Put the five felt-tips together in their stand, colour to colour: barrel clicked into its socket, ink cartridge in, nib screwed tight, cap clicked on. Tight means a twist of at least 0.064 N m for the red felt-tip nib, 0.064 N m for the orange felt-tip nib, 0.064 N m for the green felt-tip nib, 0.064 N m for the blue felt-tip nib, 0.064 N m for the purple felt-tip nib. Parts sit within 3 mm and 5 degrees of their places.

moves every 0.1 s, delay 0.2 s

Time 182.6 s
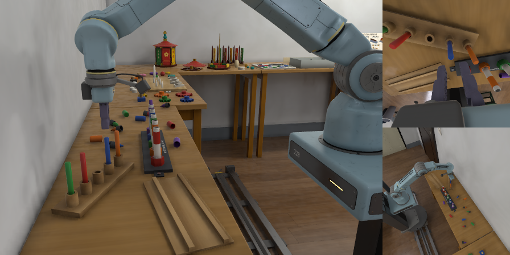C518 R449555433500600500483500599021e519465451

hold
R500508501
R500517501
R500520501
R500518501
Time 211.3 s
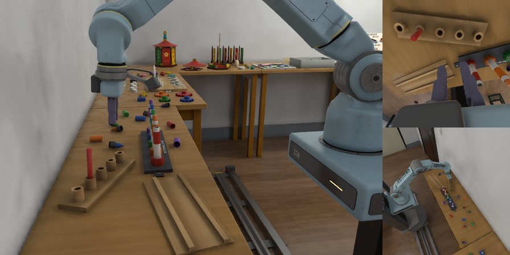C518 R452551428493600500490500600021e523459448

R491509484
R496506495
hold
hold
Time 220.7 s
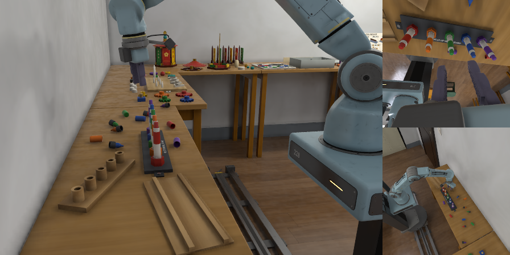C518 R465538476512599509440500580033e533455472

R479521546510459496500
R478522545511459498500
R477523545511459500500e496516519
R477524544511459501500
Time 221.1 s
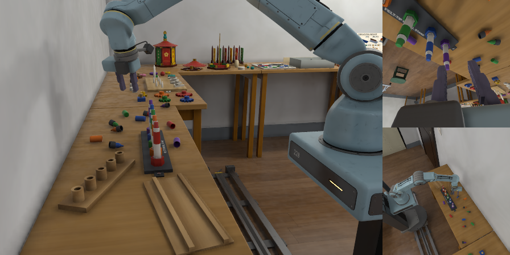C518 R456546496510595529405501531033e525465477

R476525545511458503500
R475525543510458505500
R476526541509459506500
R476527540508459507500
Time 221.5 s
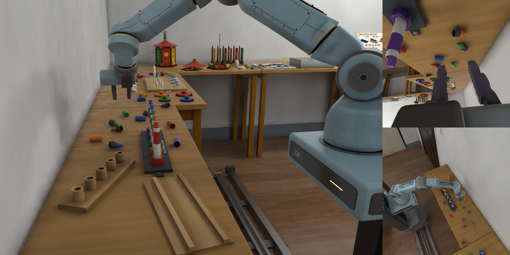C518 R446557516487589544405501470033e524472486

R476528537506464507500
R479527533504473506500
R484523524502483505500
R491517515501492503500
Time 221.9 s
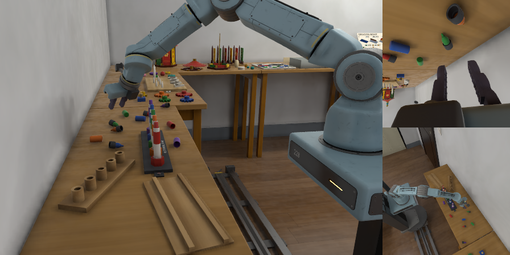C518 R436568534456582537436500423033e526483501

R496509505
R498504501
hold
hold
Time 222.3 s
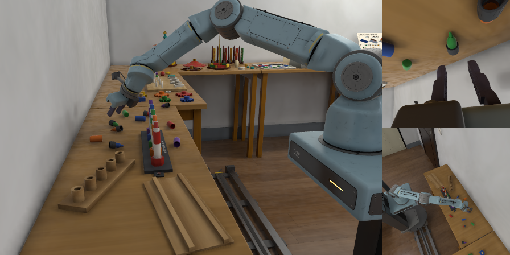C518 R432576542447579531449500414033e527494509

R497509500
R494518501499500499500e494521503
R493523501e493525503
R495518502499501499500e494520501
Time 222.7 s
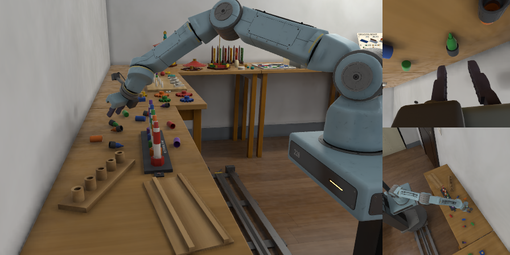C518 R431577542447579531449500414033e526496509

R496511500e496513500
R498506500500500500467
R499502500
hold
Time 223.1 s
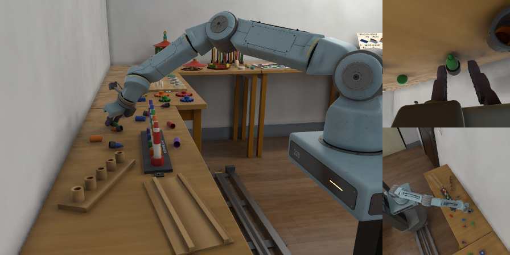C518 R429585542449580530449500414033e524505510

R500500500
hold
hold
R500499500
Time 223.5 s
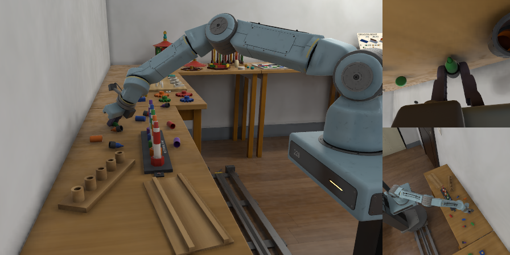C518 R428586542448580530449500414020e524505510

R500494500
R502486500500501499500
R509477498498505497500
R517471495495510493500
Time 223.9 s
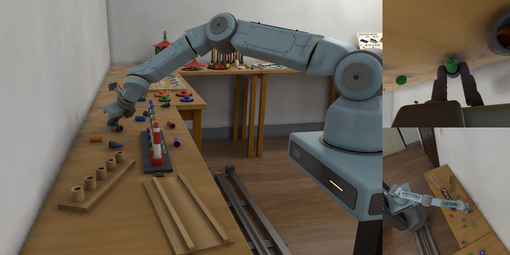C518 R428585542448580530449500414019e524504510

R527469491490517487500
R534470486484524482500
R538472480480528481500
R540474476477530482500
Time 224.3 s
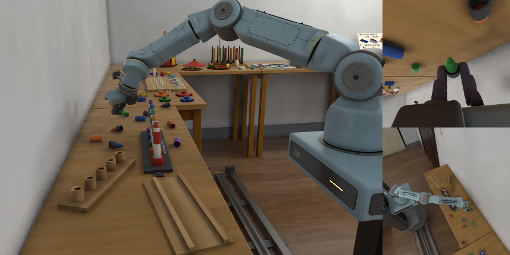C518 R438571539466589530433499426019e527491507

R540475473474530484500
R538476471473530487500
R536476468472530490500e522485514
R534477466471530493500e531484520
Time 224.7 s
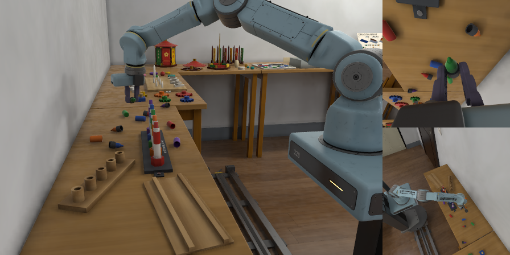C518 R452561530495600508410499457019e530485506

R532478463470530497500
R529478460470530500500
R525479458470530504500
R521482457472530507500
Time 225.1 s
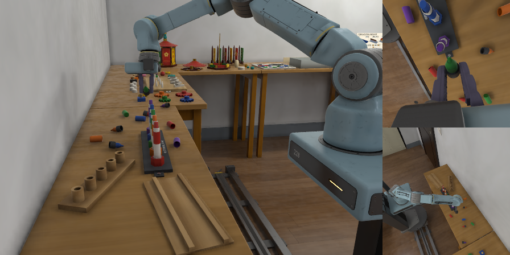C518 R467551516499594467400499501019e542477514

R516485457474528509500
R509488458477525511500
R502494462480523511500
R497501466483521511500
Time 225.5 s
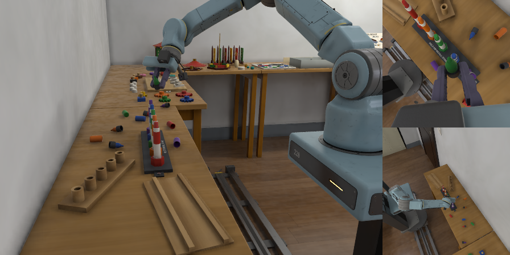C518 R476544497469573439410499544019e564470523

R494507470485519511500
R492515477489515510500
R491523484493511508500
R493523491496506504500
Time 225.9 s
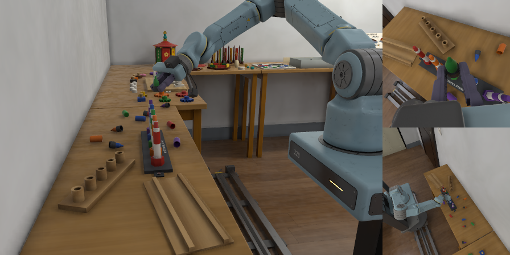C518 R475544482440549437428500569019e575481534

R498517497
R500509500
hold
hold
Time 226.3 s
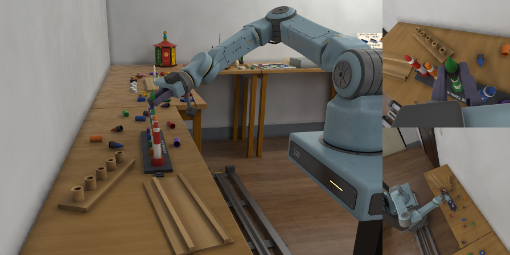C518 R473553477430540441436500577019e574499541

R500500500
hold
R500502499
R500505499501500500500
R500506499
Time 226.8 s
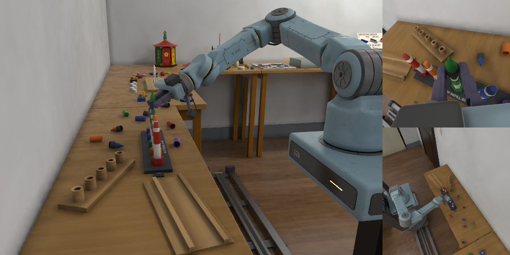C518 R473553477430541441436500576019e574499541

R500506500
R500506500
R500506500
R500506500
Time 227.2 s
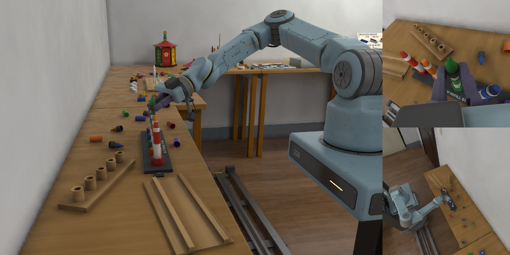C518 R473556477430541441436499576019e574501541

R500506500
R500505500
R500505500
R500506501
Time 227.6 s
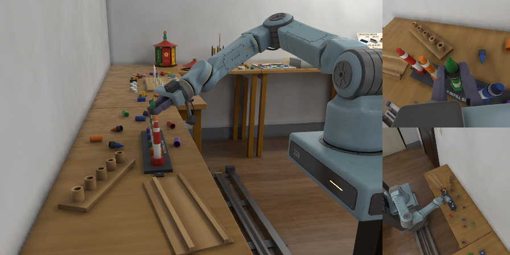C518 R473558477430541441436499576019e573503541

R500505500
R500503500
hold
hold
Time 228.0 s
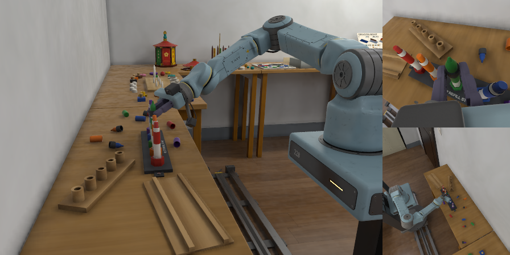C518 R473560477430541441435499576019e573505542

R500502500
R500501500500501499511
hold
hold
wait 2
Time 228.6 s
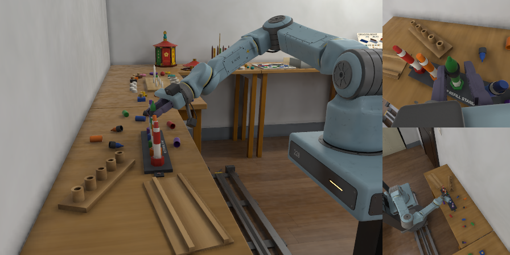C518 R473560477430541442436499577031e573505542

R501500499502499498500
R502500498505498495500
R502501498509493490500
R502502499513488486500
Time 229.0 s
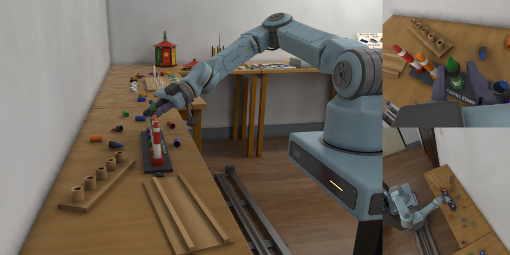C518 R473560476431544442435499576031e573503541

R502501500518481485500
R504500502521475485500
R504500504524471485500
R503500505528468487500
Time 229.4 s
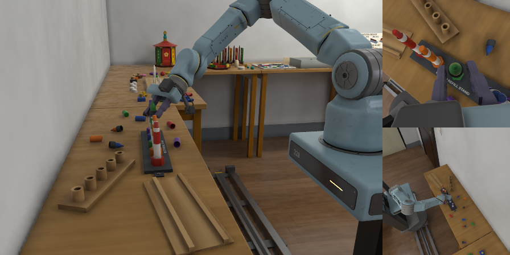C518 R474561476455568442420499560031e560479527

R503500505530466490500
R502500506531466493500
R501501505529469497500
R500501504525473501500
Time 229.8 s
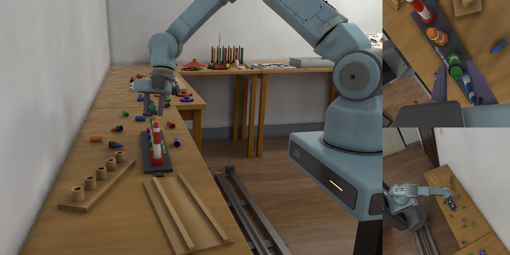C518 R476560479493593464401499515031e544463503

R500501504519479502500
R500501502512486502500
R500501501507492501500
hold
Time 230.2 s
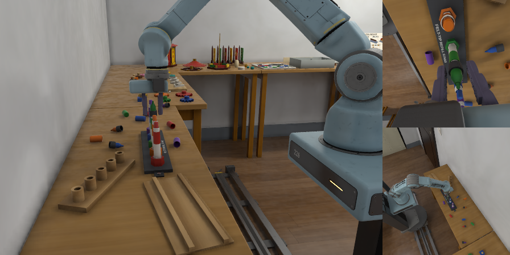C518 R476560481501600496402500479031e537457486

hold
R500500500
hold
R499500500
R497501499
R497501498500500501469
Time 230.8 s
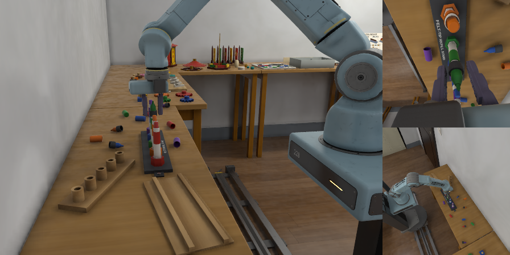C518 R476560481500600500403500474031e537456484

R498501499
hold
hold
hold
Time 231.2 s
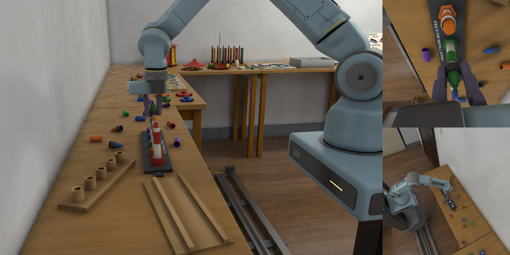C518 R475560480499600500403499474020e536456484

hold
R500500500500507500500
R500500498500519500500
R500500497500533500500
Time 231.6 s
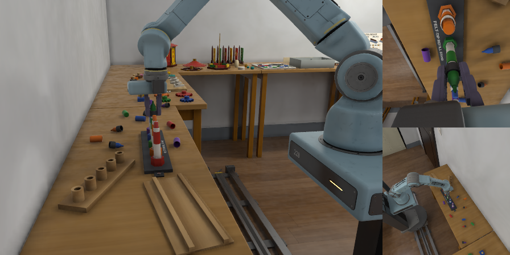C518 R474560480499600500403499474019e536456484

R500500496500545499500
R499501495500552499500
R498501495500555500500
R498501496500554500500
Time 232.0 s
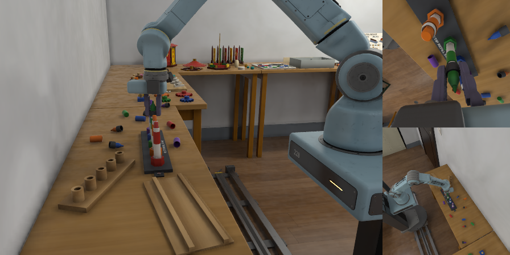C518 R474560479500600500405500531019e534454476

R497501496500555500500
R496501497499555500500
R496501498499555499500
R496501499499555499500
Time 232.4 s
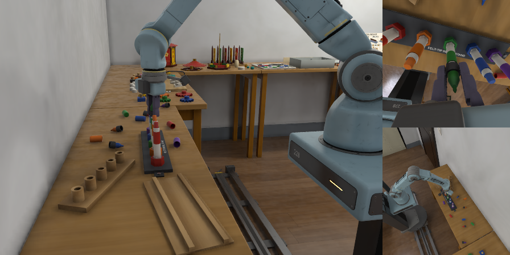C518 R473560478499600501450499586019e533453469

R496501500499555500500
R496502501499555500500
R496502501499554499500
R497502502499555499500
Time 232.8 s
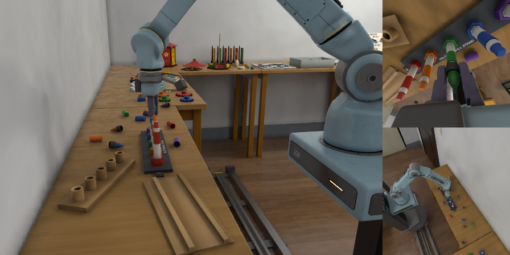C518 R471560478499600500531500595019e530454460

R497502503499554500500
R498502503499554500500
R499502503499555500500
R500502503499554500500
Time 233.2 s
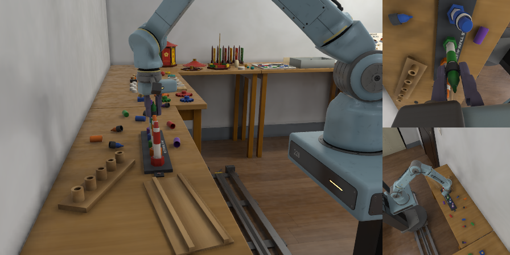C518 R470560479499600500591500542019e526456452

R501503504499555499500
R502503504499556499500
R503503503500555500500
R504503502500555500500
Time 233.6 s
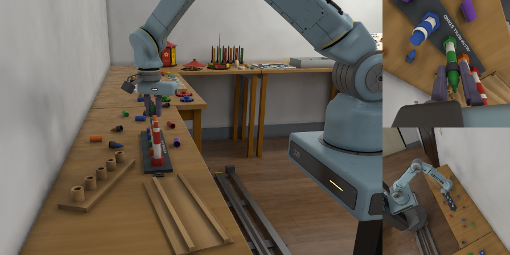C518 R470560481500600500592500460019e523459444

R505503501499554499500e494510483
R505503501499555499500
R506503500499555499500
R506504498499554499500
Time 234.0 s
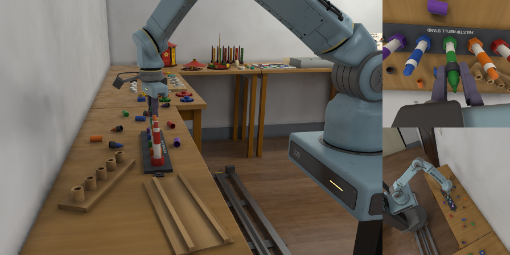C518 R471560482499600500522501402019e520465433

R506504498499555499500
R505504497499555499500
R505504496499555499500
R504504496500546499500
